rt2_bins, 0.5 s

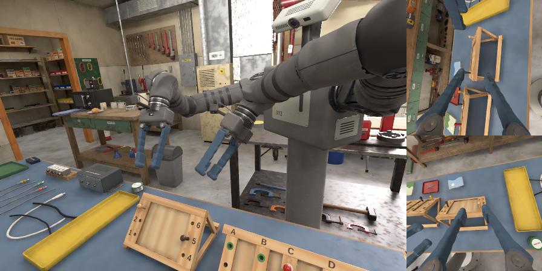R 628 17 221, 38 43 -82, 68 -73 -7, 40. L 484 114 200, 68 2 -73, -65 -45 -61, 50. Camera 668 593 464, -33 -89 -30, -92 37 -8

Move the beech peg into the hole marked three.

0 128 128 128 128 128 128 173 128 128 129 128 128 128 152
